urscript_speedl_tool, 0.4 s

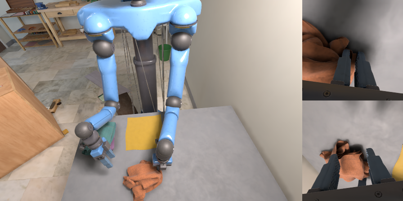R -256 734 264, 36 88 -30, -6 34 94, 50. L -1 828 256, -12 99 -6, 99 12 6, 14. Base. Camera 1643, -5 73 68, 100 6 0

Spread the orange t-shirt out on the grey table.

speedl(in_tool([0.000, 0.000, 0.000, 0.00, 0.00, 0.00]), a=5) # right
rq_move(120) # right
speedl(in_tool([0.001, -0.010, 0.003, 0.00, 0.00, 0.00]), a=5) # left
rq_move(242) # left
set_base([0.000, 0.000, -0.002])
